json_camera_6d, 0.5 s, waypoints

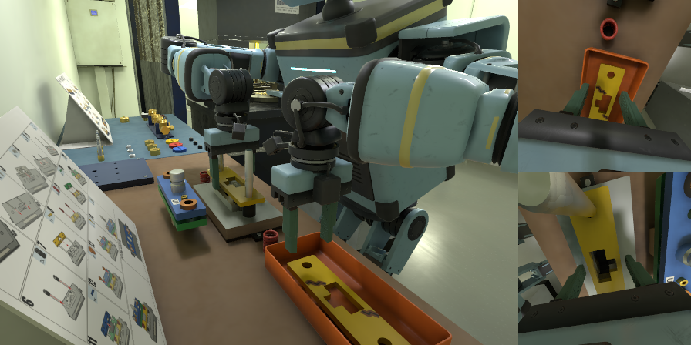R -59 18 713, -1 94 35, -89 15 -43, 72. L 78 102 488, 1 94 33, 90 -16 42, 56. Base. Camera 1226, 1 -94 -35
{"right": {"position": [-0.059, 0.018, 0.713], "rotation": [0.455, 0.313, -0.834, -0.891, 0.155, -0.428], "gripper": 0.072}, "left": {"position": [0.078, 0.102, 0.488], "rotation": [-0.445, -0.295, 0.845, 0.895, -0.158, 0.416], "gripper": 0.056}, "base": [0.000, 0.000, 0.000]}

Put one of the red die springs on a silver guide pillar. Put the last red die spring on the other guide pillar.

{"right": {"position": [-0.063, -0.063, 0.690], "rotation": [0.452, 0.322, -0.832, -0.892, 0.152, -0.426], "gripper": 0.072}, "left": {"position": [0.026, 0.083, 0.559], "rotation": [-0.439, -0.299, 0.847, 0.898, -0.154, 0.411], "gripper": 0.056}, "base": [0.000, 0.000, 0.000]}
